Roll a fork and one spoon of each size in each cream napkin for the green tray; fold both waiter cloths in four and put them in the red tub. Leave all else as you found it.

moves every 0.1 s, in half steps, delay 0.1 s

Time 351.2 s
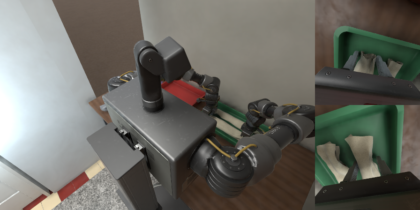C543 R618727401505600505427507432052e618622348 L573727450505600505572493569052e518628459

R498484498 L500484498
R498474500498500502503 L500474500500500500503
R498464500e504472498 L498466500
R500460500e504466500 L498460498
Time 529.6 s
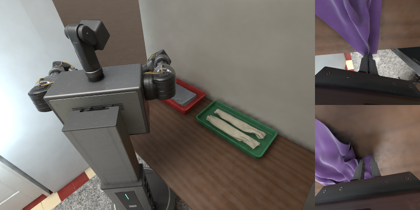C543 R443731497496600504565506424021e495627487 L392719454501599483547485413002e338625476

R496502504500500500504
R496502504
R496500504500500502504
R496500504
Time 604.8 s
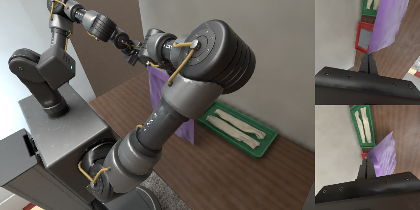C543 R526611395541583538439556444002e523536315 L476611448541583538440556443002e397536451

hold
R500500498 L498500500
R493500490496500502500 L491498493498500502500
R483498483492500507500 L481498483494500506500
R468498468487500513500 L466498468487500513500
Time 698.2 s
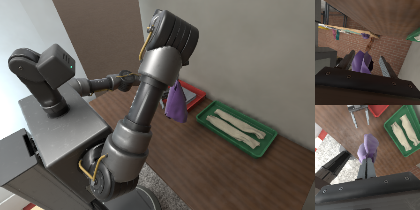C543 R512616414500600500597500523002e506539348 L504687442522520405597500523072e440638454

hold
hold
hold
hold
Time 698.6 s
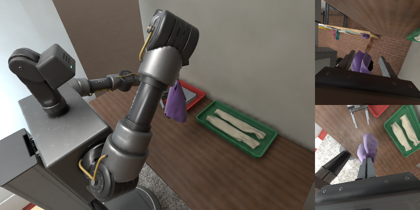C543 R512616414500600500597500523002e506539348 L504687442522520405597500523072e440638454

hold
hold
hold
L498500498498494498496
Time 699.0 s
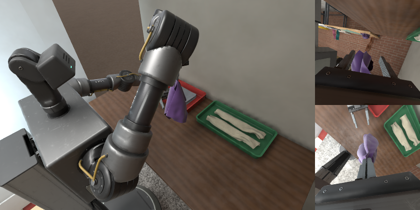C543 R512616414500600500597500523002e506539348 L504687442522520405597500523072e440638454

L494500494496488496493
L487500489492480495500e455492547
R498500500 L483500483489474493490e442508551
L483500483489472493500e439528539
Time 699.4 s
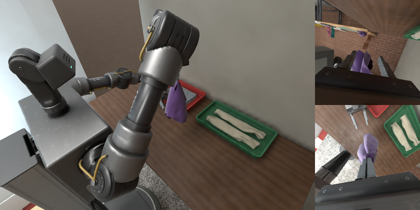C543 R512616414500600500597500523002e506539348 L503687441531516406595499531062e436637459

L483498483490476495500e438544527
L483498483490478495497e431566517
L482498479490480495500e414588508
L481500483489478493500
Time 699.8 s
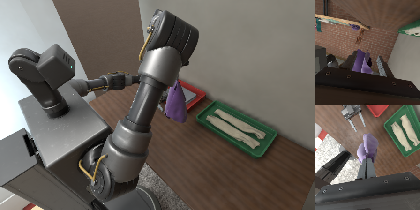C543 R512616414500600500597500523002e506539348 L500687438547508412588498547059e424644465

L481498489491478493497
L479502490489472493500
L481500485487468493500e378610455
L479500482485462491500e377608439
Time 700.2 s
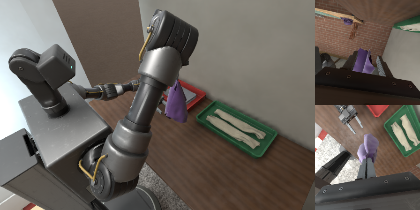C543 R512616414500600500597500523002e506539348 L496687435560501420580498560056e406664462

L480496477485462489500
L482496473487462487500
L488498469489462487497
L491498467491462485500
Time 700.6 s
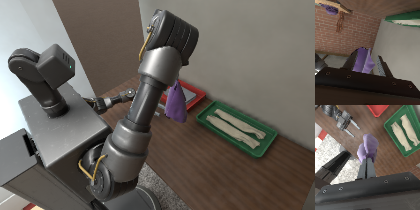C543 R512616414500600500597500523002e506539348 L493687431577491437564498577056e385682450

L493498466491462485496
L493496464493462484500
L493496464493462484500
L493496464493462484500
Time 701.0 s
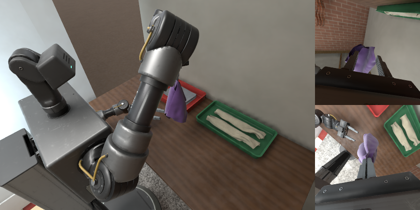C543 R512616414500600500597500523002e506539348 L492686425588481457543497590052e374694430

L495498464493462484500
L495498466493464486500
L494496468493466486500
L494498476495472488500
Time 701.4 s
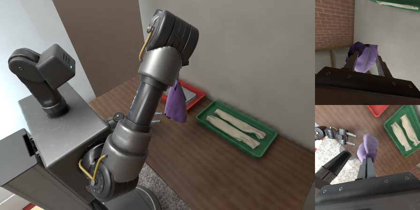C543 R512616414500600500597500523002e506539348 L491686418594471480520499598052e368700408

L497498482497480492500
L499500490498488496500
hold
hold
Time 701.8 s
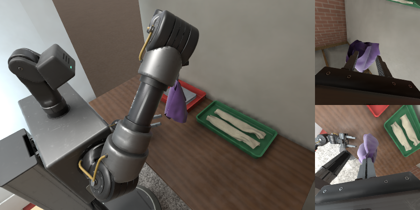C543 R512616414500600500597500523002e506539348 L490685415594466492508500600052e367701395

hold
hold
hold
hold
R500498500 L500498500
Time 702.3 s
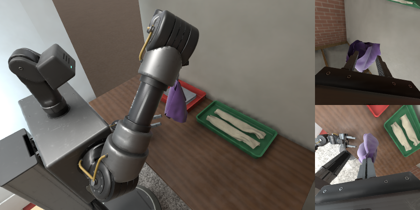C543 R512616414500600500597500523002e506539348 L490685415594466493508500600052e367701394

R500488500e496486498 L498488500e500490498
R500472500e496470498 L498472500e500474498
R498454500e496454498 L500456498e500458498
R498442498e496448498 L500442498e502452500
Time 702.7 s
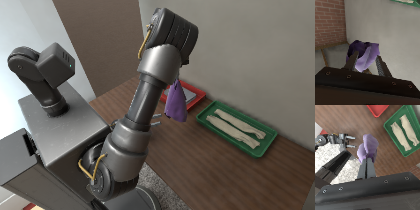C543 R512614414500600500597500523002e505537348 L490683415594466493508500600052e367700394

R500442498e496448498 L500442500e500452500
R500446498e496450498 L500446500e500454500
R500452500e498452500 L500454500e500454500
R500452502e500452500 L500452500e500452500
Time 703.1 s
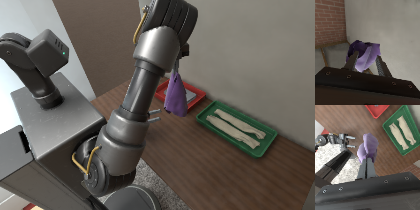C543 R512603414500600500597500523002e505527348 L490673415594466493508500600052e367691394

R500454500e500454502 L500454500e500452500
R500454500e500454500 L500454500e500452500
R500458498e504454500 L500458500e500452500
R500472498e508462501 L500470500e500458502
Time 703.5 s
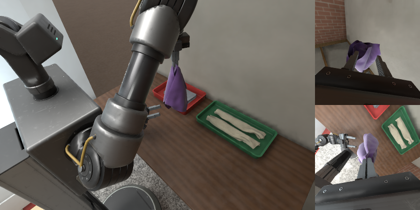C543 R512594414500600500597500523002e505518348 L490664415594466493508500600052e367682394

Le500476502
R500498500 L500498500
hold
hold
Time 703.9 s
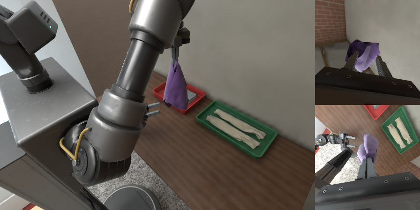C543 R512591414500600500597500523002e506514348 L490661415594466493508500600052e367676394

hold
hold
hold
R496498500 L498496498502498496497
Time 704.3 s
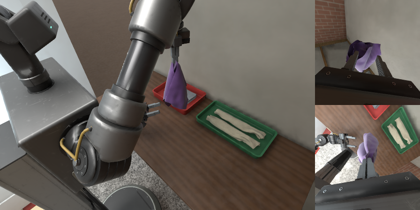C543 R512591414500600500597500523002e506514348 L490660415594466493508500600052e367677394

R492496501 L494494498503494490496
R486492501 L488490497503490482500
R480490501 L484486497504486476500
R476488500 L480482496504484470500
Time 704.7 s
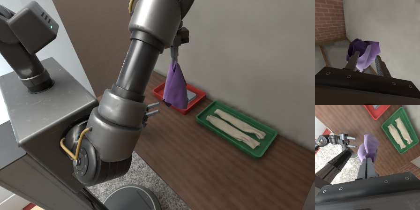C543 R511590414500600500597500523002e505513348 L489660415592461495505498600048e367677392

R476488500 L477480494506482467500
R476488502 L478480496506482467500
R476488502 L480480496506482467497
R474488502 L480478496506482467500
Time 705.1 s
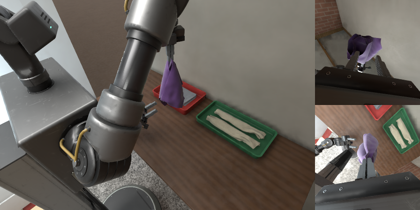C543 R506588414500600500597500523002e503512348 L485656414583444503493495600048e368677387

R474488502 L480480496506482467496
R474488502 L480478496505482465500
R476488500 L478480496505482465500
R476488500 L478480496504482468500
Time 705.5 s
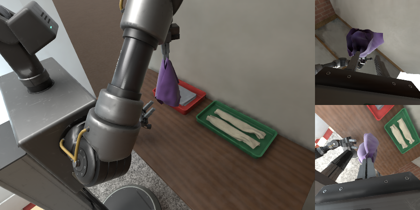C543 R502586415500600500597500523002e500511348 L481652414568427510480495598044e372677385

R476488502 L480480496504482468500
R474488502 L480478496506484467500
R474488502 L480480496505484465497
R474488502 L478480498505482465500
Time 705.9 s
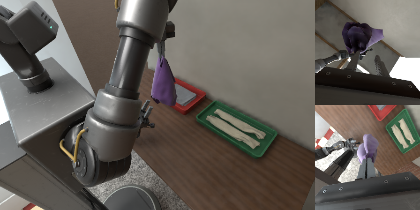C543 R497584415500600500597500523002e498510348 L477649413550414514468497595044e378676385

R476488502 L480480498506482467500
R476488502 L480480496506482469500
R478488500 L482482495506484469500
R482490501 L484484495504488476500
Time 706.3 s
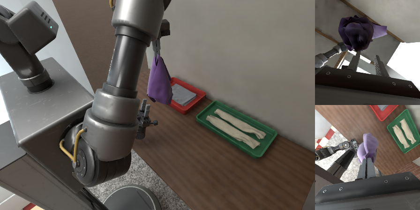C543 R492582415500600500597500523002e495509348 L473645412529406515458501591041e385676387

R488494501 L490490497503492484500
R492498501 L494494498501496492500
L498498500500498496500
hold
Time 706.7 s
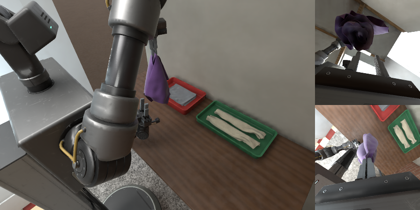C543 R490581415500600500597500523002e494508349 L471643412516402515452505588041e389676388

hold
hold
hold
hold
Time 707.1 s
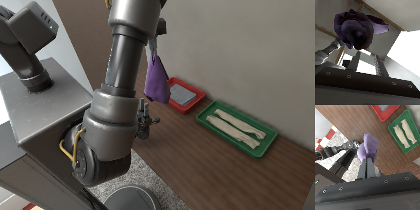C543 R490581415500600500597500523002e494508349 L471643412516402515452506588041e389676388

hold
hold
hold
hold
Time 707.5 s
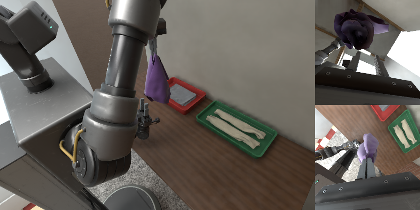C543 R490581415500600500597500523002e494508349 L471643412516402515452506588041e389676388

hold
hold
hold
hold
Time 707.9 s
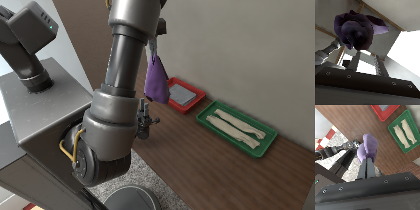C543 R490581415500600500597500523002e494508349 L471643412516402515452506588041e389676388

hold
hold
hold
hold
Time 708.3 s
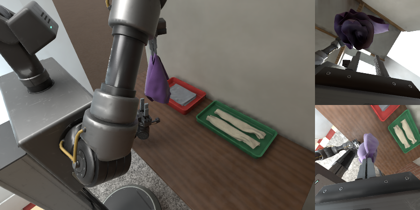C543 R490581415500600500597500523002e494508349 L471643412516402515452506588041e389676388

L502500502
L504500504
L508500505
L510500505
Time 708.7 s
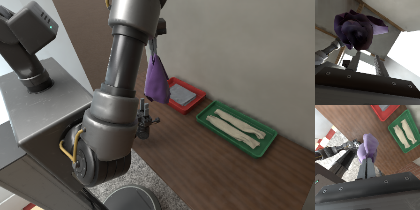C543 R490581415500600500597500523002e494508349 L471643412516402515452506588041e390676388

L515500507
L517500509
L517500509
L515502509
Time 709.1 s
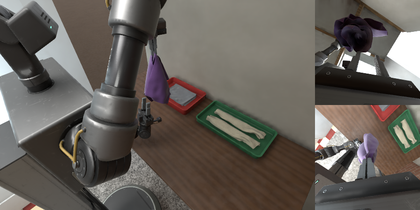C543 R490581415500600500597500523002e494508349 L473643413516402515452506588041e392675389

L515502509
L515502509
L517500509
L517502509
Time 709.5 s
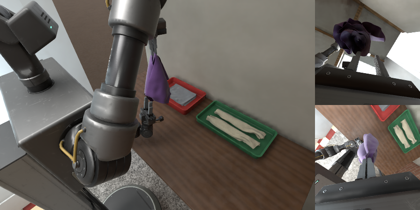C543 R490581415500600500597500523002e494508349 L476643415516402515452506588041e396674391

L515500509
L513502507
L510500505
L508500503
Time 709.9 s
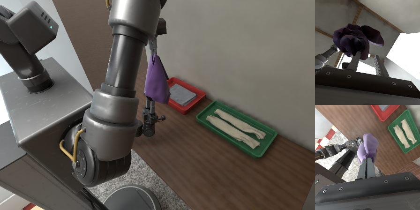C543 R490581415500600500597500523002e494508349 L479644417516402515452506588041e399674393

hold
hold
hold
L500500500500500500489
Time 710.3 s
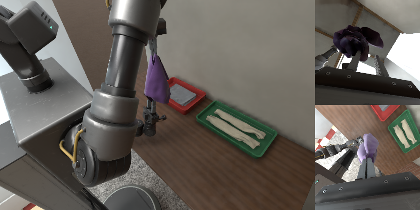C543 R490581415500600500597500523002e494508349 L480644417516402515452506588041e400673393

hold
hold
hold
L500500500500500500490
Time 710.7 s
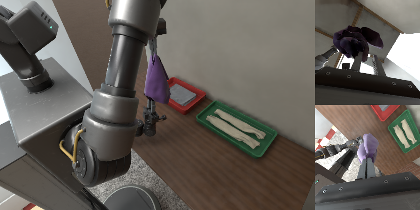C543 R490581415500600500597500523002e494508349 L480644417516402515452506588030e400673393

hold
L500500500500500500494
hold
hold
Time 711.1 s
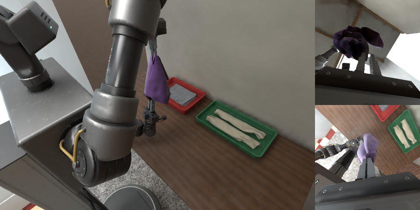C543 R490581415500600500597500523002e494508349 L480644417516402515452506588014e400673393

hold
hold
hold
L500498498500500500486
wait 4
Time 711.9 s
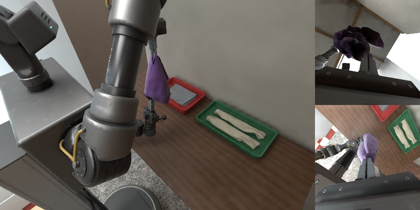C543 R490581415500600500597500523002e494508349 L480644417516402515452506588002e400673393

hold
R504502498 L498498504504498502500
R508506497 L497494508510498505500
R516510493500502500500 L495488514521496508500
R521514492500504500500 L495484518527494512500
R525518490500504500500 L494480523533492514500
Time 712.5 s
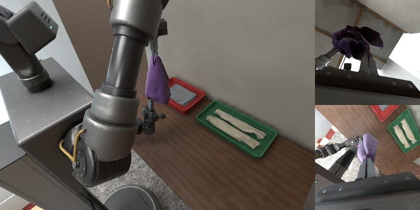C543 R491582415500600500597500523002e495509348 L480643418518402509451499587002e398674397

R527520490500504500500 L494478523535492515500
R527520488 L492478523537494515500
R527518488500504500500 L492478523535494515500
R527518486500504500500 L492478523537494515500
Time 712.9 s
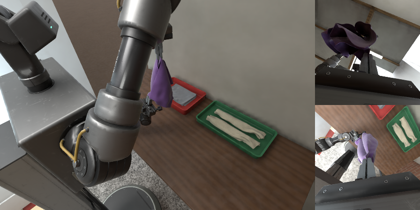C543 R496585413500600500598500520002e500510347 L479639422527404489448476582002e390674411

R527520486500504500500 L494478523537492513500
R529520488500504500500 L494478525537492513500
R529520488500504500500 L494478523535492515500
R529520488500504500500 L494478525535492515500
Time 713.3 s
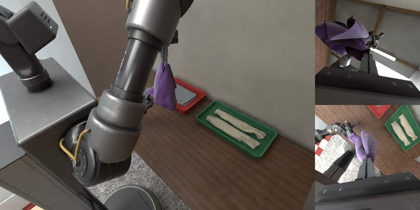C543 R501589411500600500598500517002e505512345 L477635427536412469448453571002e383670428

R525520488500504500500 L494476523537494515500e464462577
R521524490500504500500 L494476521537494513500e470456576
R518528493500506500500 L495476518537496511500
R514534495500506500500 L497476514539498509500
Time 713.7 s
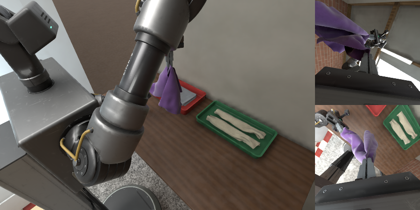C543 R506593409500600500599500515002e510514344 L476630431546425452450433556002e376663442

R510538497500506500500 L499474512539500507500
R508542497500506500500 L499472510539500507500
R506542498500506500500 L501474510539500507500
R506542498500506500500 L499470508541500507500
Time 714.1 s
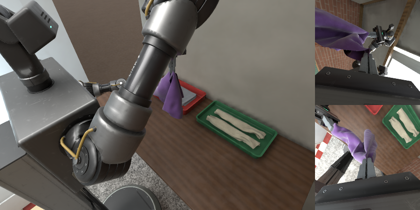C543 R508600408500600500599500511002e514517344 L476626433550442436454420537002e373652457

R504542496500508500500 L501472508541502507500
R506542498500508500500 L501472508539502507500
R506542498500508498500 L501472510539502507500
R506542498500506500500 L499470510539500507500
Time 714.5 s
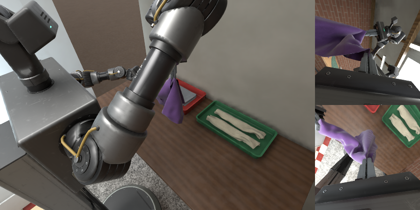C543 R509608407500600500600500506002e518522346 L476620435552462423457411516002e372639469

R506542498500506500500 L501472510541500507500
R506542498500506500500 L501472508541500507500
R506542498500506500510 L501472508541502507500
R506540498500508500507 L499472510539500507500
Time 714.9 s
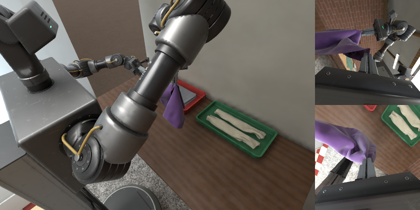C543 R510616407500600500600500502002e521526347 L476615437553485416461408493002e372625478

R506538498500508500521 L499472510539500507500
R504532498 L500476506537502507500
R502524498502502500527e504510504 L500478504536502505500
R502514500 L502480502534502503500
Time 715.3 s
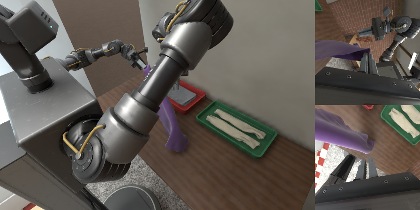C543 R511623407500600500600500497008e524531349 L476610439553508415465411470002e373611483

R502508498500502500536 L500482502534502501500
R506500494500504500500 L500482502532504502500
R511496487500508500540 L500484500532504502500
R524488478500514500500 L502484500532504500500
